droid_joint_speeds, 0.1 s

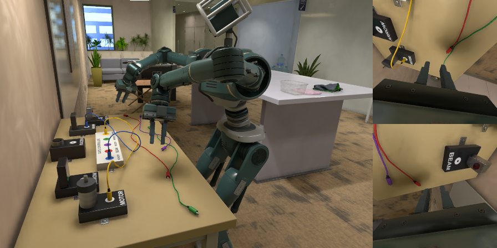R joints 108 66 -116 113 -118 81 -52, 482 -393 121, 34 -38 -86, 93 26 25, 27. L joints 110 47 -117 120 -104 95 -20, 425 275 128, 19 46 -87, -98 7 -18, 26. Torso joints 400. Base. Camera 606 1064 460, -32 -89 -32, -94 33 2

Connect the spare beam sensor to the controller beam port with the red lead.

[-0.04, 0.11, -0.23, 0.20, -0.57, 0.12, -0.37, 0.76, -0.11, -0.17, -0.27, 0.10, -0.27, 0.22, -0.12, 0.76, 0.000, 0.000, 0.000, 0.00]
